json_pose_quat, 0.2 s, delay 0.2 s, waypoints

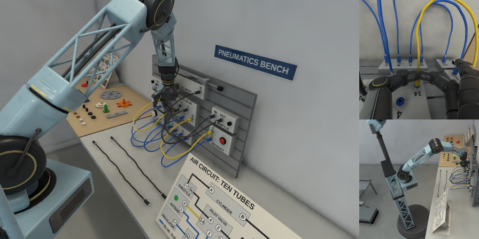R 838 -99 207, 21 3 -98, 52 84 14, 0, tips 0 -12 159, 30 95 177, 0 7 162, -30 94 177. Base. Camera -202 -471 769, 84 25 -49, 31 -95 5
{"arm": {"position": [0.838, -0.099, 0.207], "rotation": [0.100, 0.277, 0.955, 0.042], "gripper": 0.000, "thumb": [0.000, -0.012, 0.159], "index": [0.030, 0.095, 0.177], "middle": [0.000, 0.007, 0.162], "ring": [-0.030, 0.094, 0.177]}, "base": [0.000, 0.000, 0.000]}

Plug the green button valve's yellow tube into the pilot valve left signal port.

{"arm": {"position": [0.837, -0.099, 0.206], "rotation": [0.100, 0.285, 0.952, 0.041], "thumb": [0.000, -0.009, 0.154], "index": [0.030, 0.109, 0.169], "middle": [0.000, 0.001, 0.153], "ring": [-0.030, 0.113, 0.167]}, "base": [0.000, 0.000, -0.001]}
